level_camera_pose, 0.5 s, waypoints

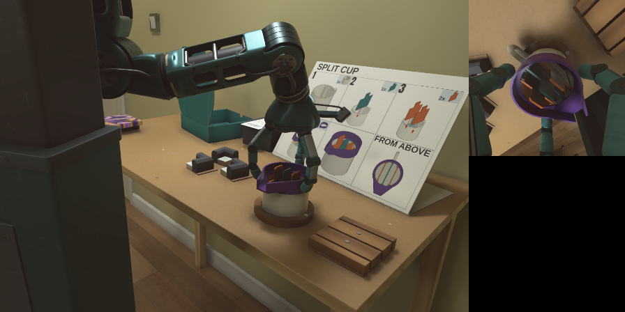R 109 256 609, 0 100 1, -54 1 -84, 96, tips 0 -57 152, 48 28 152, -49 28 152. Base. Camera 341, 1 34 94, 100 -2 0
R527564402500600501446501416096t500500500i500500500m500500500 B500500500

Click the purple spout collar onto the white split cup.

R526556402500600501446501416113t500492500i508505500m493504501
